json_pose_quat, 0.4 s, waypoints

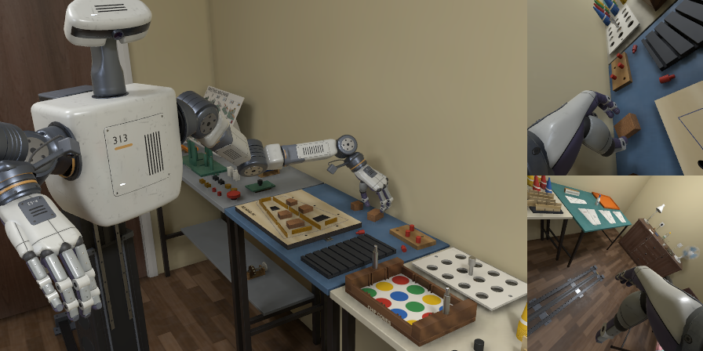R 445 -368 369, 0 0 -100, 100 0 0, 96, tips 15 -12 123, 21 106 124, 4 106 125, -13 107 122, -28 104 102. L 292 783 48, 2 23 -97, -100 7 0, 45, tips 15 -17 124, 23 -77 125, 6 -77 125, -10 -41 66, -22 -39 60. Base. Camera 1075 -665 751, -62 71 -34, 76 65 -5
{"right": {"position": [0.445, -0.368, 0.369], "rotation": [0.000, 0.707, 0.707, 0.000], "gripper": 0.096, "thumb": [0.015, -0.012, 0.123], "index": [0.021, 0.106, 0.124], "middle": [0.004, 0.106, 0.125], "ring": [-0.013, 0.107, 0.122], "little": [-0.028, 0.104, 0.102]}, "left": {"position": [0.292, 0.783, 0.048], "rotation": [0.085, -0.677, 0.727, 0.077], "gripper": 0.045, "thumb": [0.015, -0.017, 0.124], "index": [0.023, -0.077, 0.125], "middle": [0.006, -0.077, 0.125], "ring": [-0.010, -0.041, 0.066], "little": [-0.022, -0.039, 0.060]}, "base": [0.000, 0.000, 0.000]}

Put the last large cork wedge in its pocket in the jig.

{"left": {"position": [0.290, 0.783, 0.026], "rotation": [0.081, -0.678, 0.727, 0.075], "gripper": 0.046, "thumb": [0.015, -0.016, 0.124], "index": [0.023, -0.077, 0.126], "little": [-0.021, -0.039, 0.059]}}
